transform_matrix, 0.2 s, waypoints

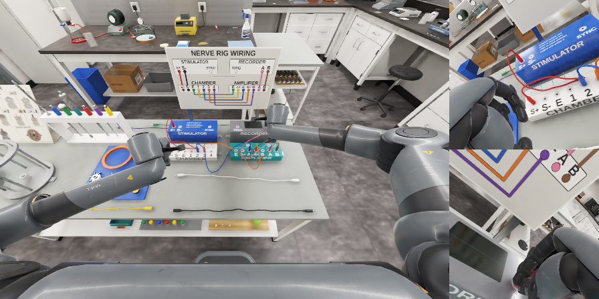R 720 -223 109, 13 -11 -99, 97 -17 15, 0, tips 12 46 122, 24 49 122, 6 65 126, -13 42 56. L 484 229 149, -1 0 -100, -94 -33 1, 9, tips 18 -28 107, 26 -64 109, 6 -44 74, -13 -40 67. Base. Head 0 52. Camera 123 0 664, 62 0 -79, 0 -100 0
right matrix: 0.185 0.974 0.130 0.720 0.979 -0.171 -0.111 -0.223 -0.085 0.147 -0.985 0.109; gripper: 0.000; thumb: 0.012 0.046 0.122; index: 0.024 0.049 0.122; middle: 0.006 0.065 0.126; ring: -0.013 0.042 0.056
left matrix: 0.335 -0.942 -0.010 0.484 -0.942 -0.335 -0.002 0.229 -0.001 0.011 -1.000 0.149; gripper: 0.009; thumb: 0.018 -0.028 0.107; index: 0.026 -0.064 0.109; middle: 0.006 -0.044 0.074; ring: -0.013 -0.040 0.067
base: 0.000 0.000 0.000
head: 0.000 0.907

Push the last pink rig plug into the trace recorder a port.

right matrix: 0.183 0.976 0.120 0.720 0.980 -0.170 -0.106 -0.223 -0.083 0.137 -0.987 0.130; gripper: 0.001; thumb: 0.013 0.042 0.121; index: 0.024 0.053 0.123; middle: 0.006 0.068 0.126
left matrix: 0.334 -0.942 -0.013 0.487 -0.942 -0.334 -0.002 0.270 -0.002 0.013 -1.000 0.180; gripper: 0.010; thumb: 0.017 -0.028 0.107; index: 0.025 -0.065 0.109
base: 0.000 0.000 0.001
